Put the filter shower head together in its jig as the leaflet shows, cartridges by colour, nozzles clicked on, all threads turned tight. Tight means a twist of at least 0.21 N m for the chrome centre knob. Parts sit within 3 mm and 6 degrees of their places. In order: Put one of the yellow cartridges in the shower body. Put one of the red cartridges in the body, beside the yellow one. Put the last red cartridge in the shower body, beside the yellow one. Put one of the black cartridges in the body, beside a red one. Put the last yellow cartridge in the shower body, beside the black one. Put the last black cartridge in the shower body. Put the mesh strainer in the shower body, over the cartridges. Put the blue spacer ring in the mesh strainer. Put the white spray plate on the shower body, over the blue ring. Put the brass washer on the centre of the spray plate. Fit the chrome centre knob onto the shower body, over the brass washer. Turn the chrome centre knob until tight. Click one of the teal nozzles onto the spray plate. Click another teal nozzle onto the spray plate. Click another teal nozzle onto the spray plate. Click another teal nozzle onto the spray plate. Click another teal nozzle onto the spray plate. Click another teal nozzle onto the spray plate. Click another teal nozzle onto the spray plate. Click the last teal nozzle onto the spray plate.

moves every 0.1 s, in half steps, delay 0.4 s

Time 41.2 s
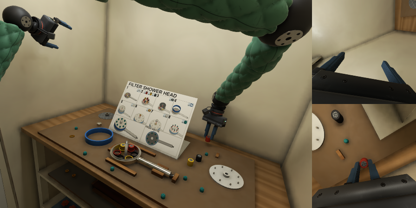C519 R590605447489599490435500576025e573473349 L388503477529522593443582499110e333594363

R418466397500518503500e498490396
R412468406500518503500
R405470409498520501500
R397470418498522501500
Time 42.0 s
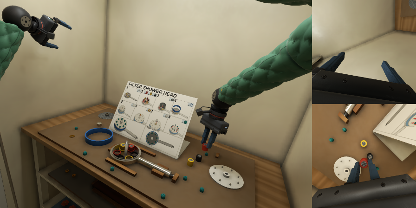C519 R564593406487599494460500592025e573465303 L388503477529522593443582499110e333594363

R369476484498504504500e505502519
R369480500e510510543
R370480514498500504500e513514563
R373484525e516514583
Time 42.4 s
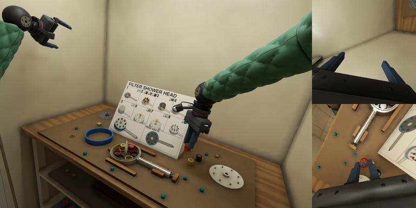C519 R540587395485599496472500596025e571463294 L388503477529522593443582499110e333594363

R373486532500502503500e515516602
R375490541500502503500e513520619
R380496547501500504500
R388522548
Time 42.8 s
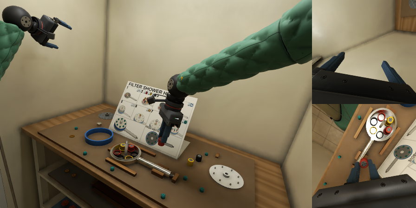C519 R513583396483598495473500596025e574466306 L388503477529522593443582499110e334594364

R399550542500500503500
R428576528
R461588515
R484582502
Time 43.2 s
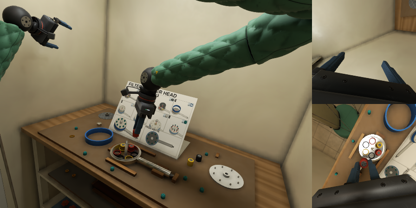C519 R487583405481598495474500597025e575470333 L388503477529522593443582499110e334594363

R495566496
R499544496e491512535
R499524498
R498508501500500500500
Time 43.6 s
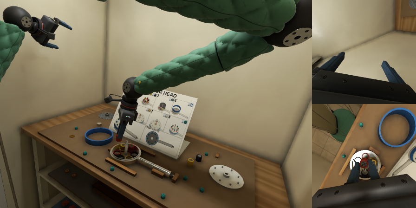C519 R474599411480598494474500597025e571477356 L388503477529522593443582499110e334594363

hold
hold
hold
hold
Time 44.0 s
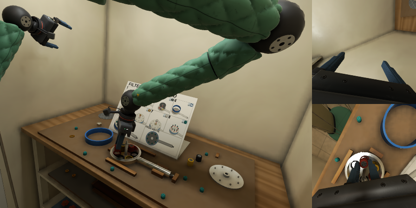C519 R474608411480598495474500597025e570479361 L388503477529522593443582499110e334594363

R498498497
hold
R498498497
R498498497
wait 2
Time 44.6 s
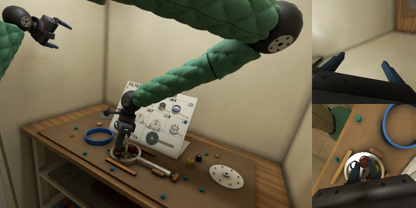C519 R474609411480598495474500597025e570479361 L388503477529522593443582499110e334594363

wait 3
R500498497496500495500
R500498497494500489500
R499504498
R499510498498500497500
R499512498
R499512496
